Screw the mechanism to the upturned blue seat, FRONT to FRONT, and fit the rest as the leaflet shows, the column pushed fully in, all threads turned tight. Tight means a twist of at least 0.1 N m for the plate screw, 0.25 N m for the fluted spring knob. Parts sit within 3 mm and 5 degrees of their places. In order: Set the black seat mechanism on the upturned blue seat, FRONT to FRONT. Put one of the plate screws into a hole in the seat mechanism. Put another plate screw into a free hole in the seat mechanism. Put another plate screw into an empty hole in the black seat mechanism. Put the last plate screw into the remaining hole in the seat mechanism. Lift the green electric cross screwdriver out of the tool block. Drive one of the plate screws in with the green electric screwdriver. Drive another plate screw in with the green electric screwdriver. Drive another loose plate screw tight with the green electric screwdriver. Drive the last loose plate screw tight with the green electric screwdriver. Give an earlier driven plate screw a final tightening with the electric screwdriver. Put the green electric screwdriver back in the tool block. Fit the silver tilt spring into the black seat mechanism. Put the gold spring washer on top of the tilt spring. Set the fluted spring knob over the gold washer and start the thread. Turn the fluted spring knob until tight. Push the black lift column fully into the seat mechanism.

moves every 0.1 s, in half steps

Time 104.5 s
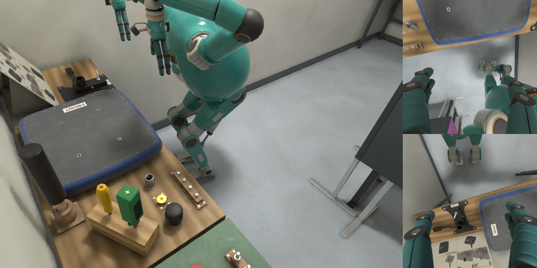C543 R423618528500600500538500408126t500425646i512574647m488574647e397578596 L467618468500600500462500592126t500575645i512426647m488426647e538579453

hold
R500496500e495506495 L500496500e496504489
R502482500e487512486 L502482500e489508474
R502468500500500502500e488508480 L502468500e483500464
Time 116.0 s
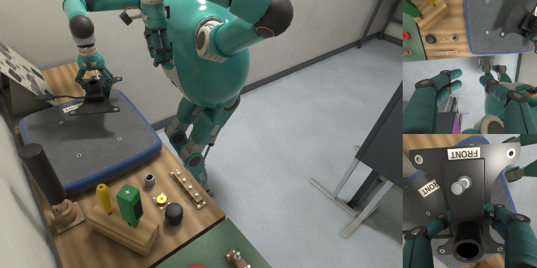C543 R408650464500600500598500521050t500463645i512531646m488529646e383593537 L473591423500600499452501588032t500526645i512477646m488477646e543556410

R465518433498464502500e526510452
R460526440498462502500e525516459 Li500499500m500499500
R456532449498464502500e522518465
R460542459498466502500e521522470
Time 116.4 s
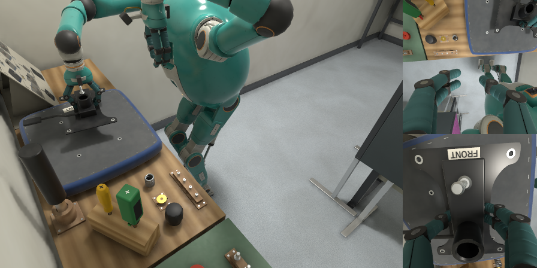C543 R400658452500600500588500547050t500463645i512531646m488529646e389597527 L473592423500600500452500588033t500526646i512476647m488476647e543556410

R471544473498470502500e514524479
R483536487498476502500e508520488
R493520495498486502500e502512498
Re500498500
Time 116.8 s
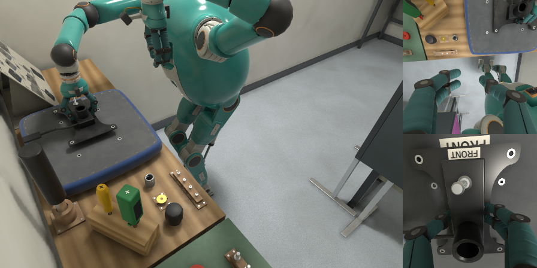C543 R396665449499600500580501560050t500463645i512531646m488529646e391602524 L473591423500600500452500588033t500526646i512476647m488476647e543556410

hold
hold
hold
hold
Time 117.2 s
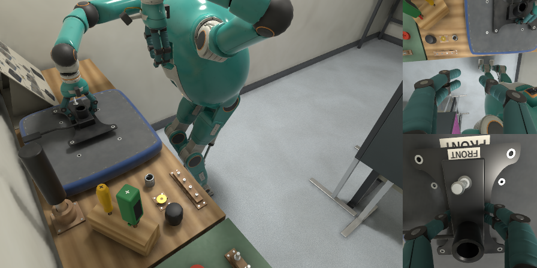C543 R396665449499600500580501559050t500463645i512531646m488529646e391602524 L473592423500600500452500588033t500526646i512476647m488476647e543556410

R512500486
R523506471
R528506466
R523502471
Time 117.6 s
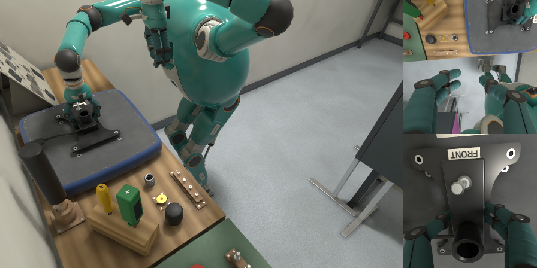C543 R401668443499600500580501559050t500463645i512531646m488529646e395603519 L473592423500600500452500588033t500526646i512476647m488476647e543556410

R518502478
R514500485
R507500493
R502502498
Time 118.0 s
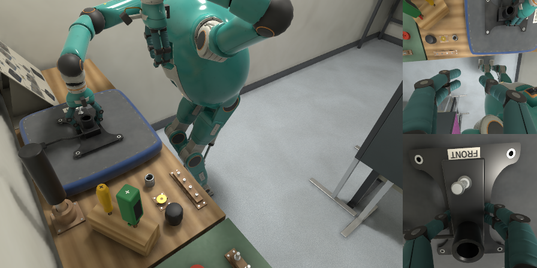C543 R403670440499600500580501559050t500463645i512531646m488529646e399604515 L473591423500600500452500588033t500526646i512476647m488476647e543556410

hold
R502496500
R500494500
hold
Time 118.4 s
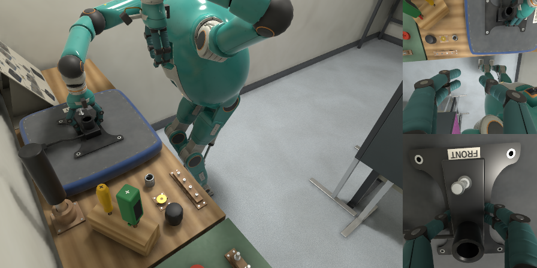C543 R403671440499600500580501559050t500463645i512531646m488529646e399605515 L473591423500600500452500588033t500526646i512476647m488476647e543556410

hold
hold
R502494500500500502500
R502496502502498502500
R502496502
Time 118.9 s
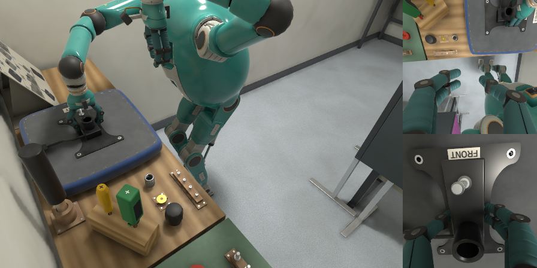C543 R403671440499600501580500560050t500463645i512531646m488529646e400605515 L473592423500600500452500588033t500526646i512476647m488476647e543556410

R500496500
R500496500
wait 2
R500492500
R500490500
hold
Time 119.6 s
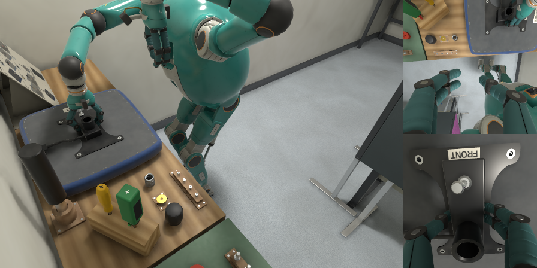C543 R403671440499600501580500560050t500463645i512531646m488529646e400605514 L473592423500600500452500588033t500526646i512476647m488476647e543556410

R500490500498502500500
R500492500
R500494500
R502496500
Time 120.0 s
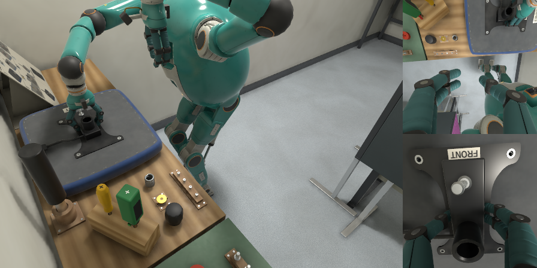C543 R403671440499600500580500559050t500463645i512531646m488529646e400605515 L473592423500600500452500588033t500526646i512476647m488476647e543556410

R502498500
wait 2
R500494500
R500492500
hold
R502492500
hold
R502494500500498502500
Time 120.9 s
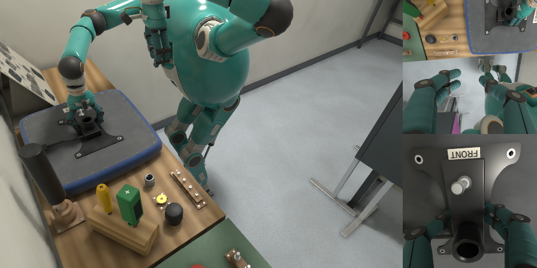C543 R403671440499600501580500559050t500463645i512531646m488529646e400606515 L473592423500600500452500588033t500526646i512476647m488476647e543556410

R500496500
R500498500
hold
hold
R500506500500500500500t500518497i500484497m500485497 L505508495500498500500
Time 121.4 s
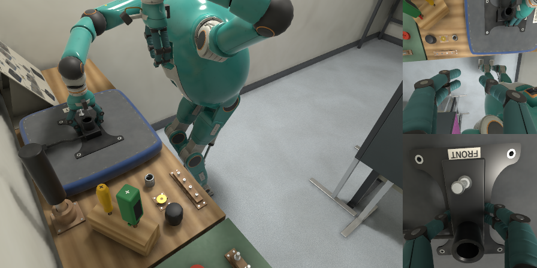C543 R403672440499600501580500560050t500463645i512531646m488529646e400606514 L473591423500600500452500588033t500526646i512476647m488476647e543556410

Rt500499500i500499500m500499500 L508516490500494500500
Rt500498500i500501500m500501500 L508518486500494500500
Rt500498500i500503500m500503500 L507518484500494500500e500536478
R500504500500502500500t500497500i500504500m500504500e498494500 L511518484500492500500e499546472
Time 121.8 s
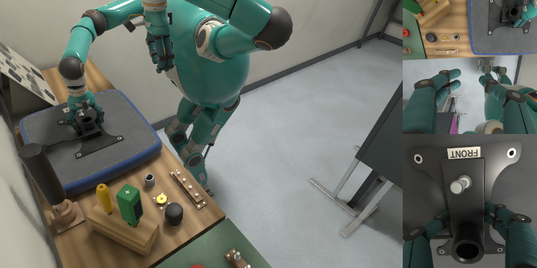C543 R403672440499600501580500560055t500460645i512533647m488531646e400606514 L475595420500600500448500585033t500526646i512476647m488476647e543563405

Rt500493500i500510500m500512500 L510518488500492500500
Rt500490500i500513500m500517500 L506522489500490500500e532472531
Rt500495501m500518500 L510524486500486500500e550444558
Rt500499500i500508499m500514499 L514524485500484500500
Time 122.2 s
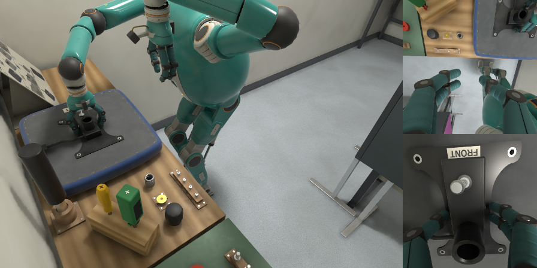C543 R403672440499600501581500559076t500452645i512545647m488546647e400605514 L477600417500600500441500581033t500526646i512476647m488476647e548561409

Rt500502500i500502500m500502500 L513526481498482500500
Ri500499500m500497500 L515538473498474500500
R498494498m500495500 L520546468500468500500e530488531
R500476500 L524550465500466500500
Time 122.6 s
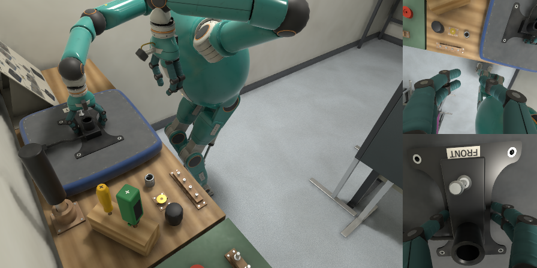C543 R403672440499600501581500559076t500453645i512546646m488547646e400605514 L480609412500600500427500568033t500526646i512476647m488476647e555557416

R500456500500498500500m500498500 L522550465500466500500
R500438500 L522550465500466500500
R499430506500500500500 L522550463498464500500
R492434524500504500500 L522550465498464500500
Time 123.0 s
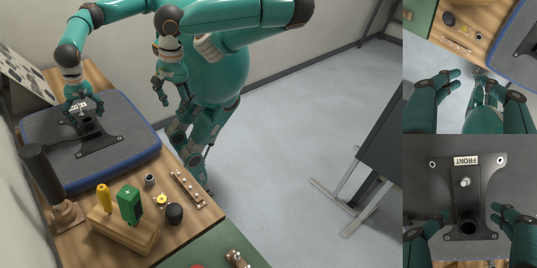C543 R403659440499600500580501560075t500453645i512546647m488546646e399599515 L485620404500600500411500546033t500526646i512476647m488476647e558554421

R485444548500510500500 L522550465500466502500
R480454569500516500500e449470563 L522550467500466500500
R477460584502520498500e445474575 L520550466498466500500
R476466588502522498500e448480583 L520550466498466500500
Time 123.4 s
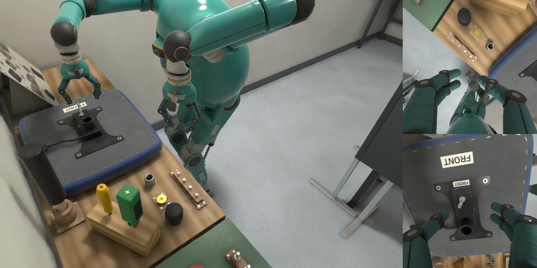C543 R399648454499600500586501550075t500453645i512546647m488546646e388592529 L490632396500600500402500521033t500526646i512476647m488476647e558553422

R479472592500522498500 L522552465500466500500
R479472593500520500500 L522550465500466500500
R479476593502520500500 L520552468500466500500
R481478593502522498500 L518552468498466500500
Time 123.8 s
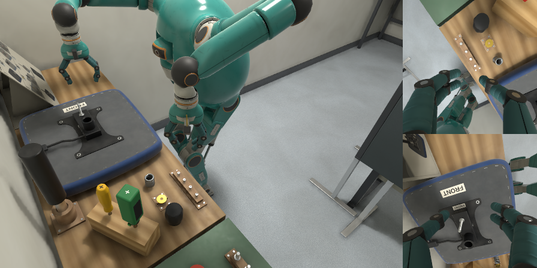C543 R394642475499600500593501536075t500453645i512546647m488546646e379589548 L495643389500600500400500495033t500526646i512476647m488476647e555553420

R483482593502522498500 L518554468498466500500
R483482595502520500500e487484592 L518554468500466500500
R483482595502520500500e493482593 L519554470500466500500
R483484593500522498500e499486594 L519556472498466498500
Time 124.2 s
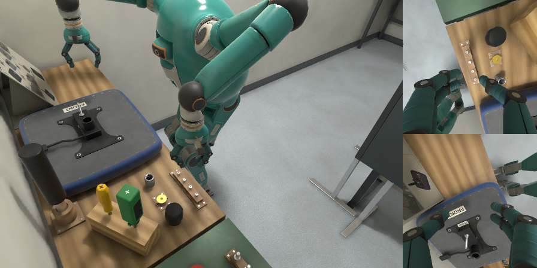C543 R390638496499600500598501520075t500453645i512546647m488546646e375586569 L499655382500600500405500469033t500526646i512476647m488476647e552555415

R485488592500520498500e504492597 L518558474498466498500
R485488584502518500500e510488584 L514558477500466500500
R489488573502516500500 L511558482500468500500
R491490559502510500500 L508554486500478500500
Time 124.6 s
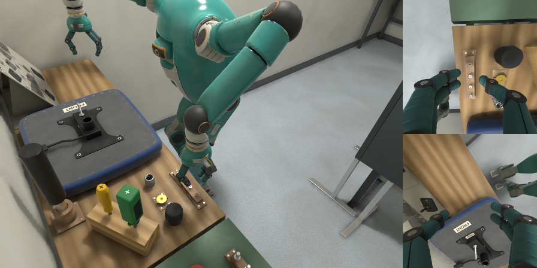C543 R386635515499600500600501506075t500453645i512546647m488546646e377584589 L503669377500600500416500446033t500526646i512476647m488476647e549561409

R492494544502506500500 L505544493500488500500
R496496523 L502524498498494500500
R499500506
hold
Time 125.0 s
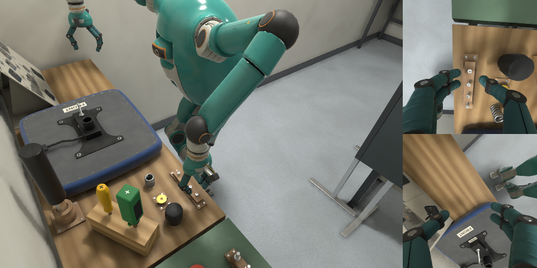C543 R385634521500600500600500503075t500453645i512546647m488546646e379583595 L503675376500600499420500441033t500526646i512476647m488476647e547564407

hold
L498516500t500494500i500505500m500505500
L498532500
L498532500502500500500t500494500i500505500m500505500
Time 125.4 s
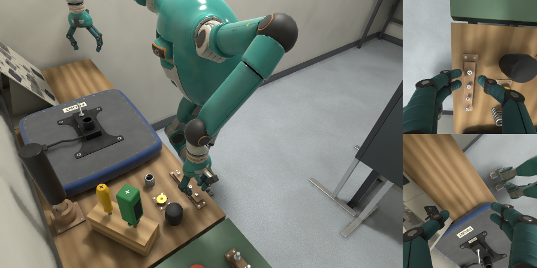C543 R385634521500600501600500503075t500453645i512546647m488546646e379583595 L503678376500600499419500441026t500522646i512479647m488479647e547566405

L500524500t500494500i500505500m500505500
L500516502t500494500i500505500m500505500
L500510500t500494500i500505500m500505500
Lt500495500i500505500m500505500
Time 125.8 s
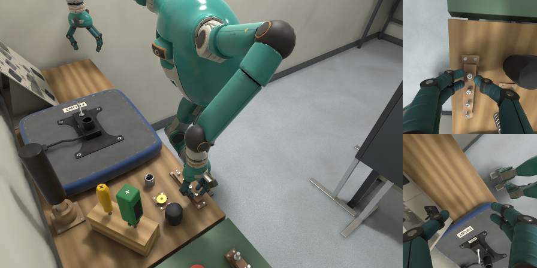C543 R385634521500600501600500503075t500453645i512546647m488546646e379583595 L503682376500600500419500441014t500515646i512484647m488484647e546568403

Lt500496500i500505500m500505500
Lt500498500i500501500m500501500
Lt500495498i500503499m500503499
Lt500492497i500506498m500506498
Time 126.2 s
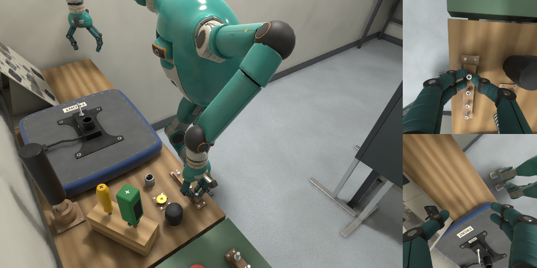C543 R385634521500600501600500503075t500453645i512546647m488546646e379583595 L503682376500600500419500441007t500511646i512487647m488488647e546568403

Lt500491496i500507497m500507497
Li500507497m500505498
Lt500495498
L500498502i500507498
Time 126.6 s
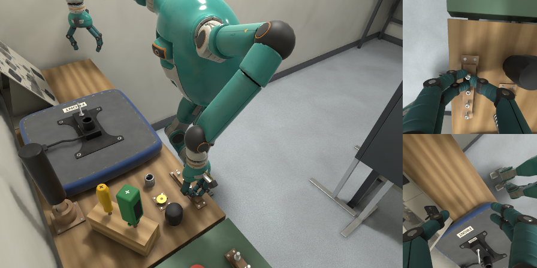C543 R385634521500600501600500503075t500453645i512546647m488546646e379583595 L503682376500600500419500441000t500508644i512488646m488494644e546568403

L500496502t500496499m500500501
L500490500
L500484500t500497499i500505498m500499501
L500474500t500498499i500504498m500498500
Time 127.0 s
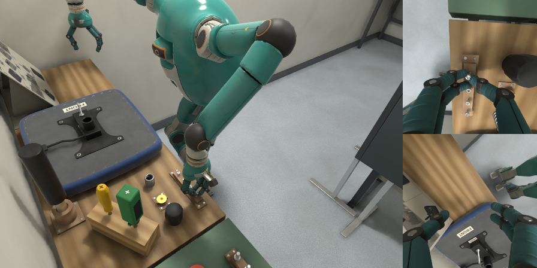C543 R385634521500600501600500503075t500453645i512546647m488546646e379583595 L503680376500600500419500441000t500508645i512488647m488493645e546567404

L496466501t500499500i500503499m500497501
L479460510t500500499
L461458520500498500500t500501500i500503499m500498501
L441458531502490498500i500502499m500498500
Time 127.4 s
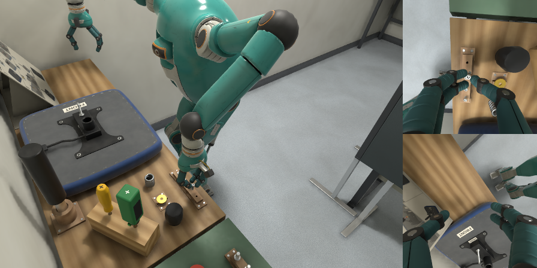C543 R385634521500600501600500503075t500453645i512546647m488546646e379583595 L499672378500600500420500440003t500510645i512488647m488491646e547563406

L426458538502482498500t500498500i500503499m500499500
L416462542502480498500t500496499i500504499m500501500
L415466544502480498500t500494498i500505498m500503499
L413468545502478498500t500496498m500502499
